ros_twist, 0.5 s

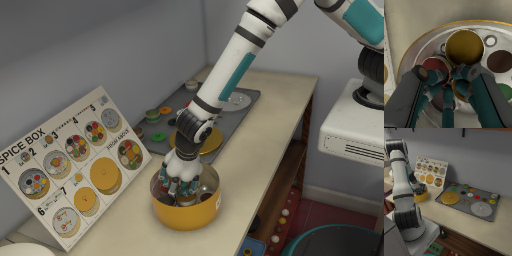R 486 409 57, 34 -2 -94, -70 66 -27, 22, tips 0 -18 147, 20 -6 147, 12 16 147, -11 15 147, -17 -6 147. Base. Camera 1 960 708, 51 -68 -53, -83 -55 -9

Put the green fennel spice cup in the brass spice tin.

twist: {linear: {x: -0.020, y: -0.004, z: 0.127}, angular: {x: 0.00, y: 0.00, z: -0.02}}
gripper: {position: 0.022}
thumb: {thumb_x: 0.000, thumb_y: -0.002, thumb_z: 0.000}
index: {index_x: -0.002, index_y: 0.001, index_z: 0.000}
middle: {middle_x: 0.001, middle_y: 0.003, middle_z: 0.000}
ring: {ring_x: 0.000, ring_y: 0.000, ring_z: 0.000}
little: {little_x: -0.002, little_y: 0.000, little_z: 0.000}
cmd_vel: {linear: {x: 0.000, y: 0.000}, angular: {z: 0.000}}
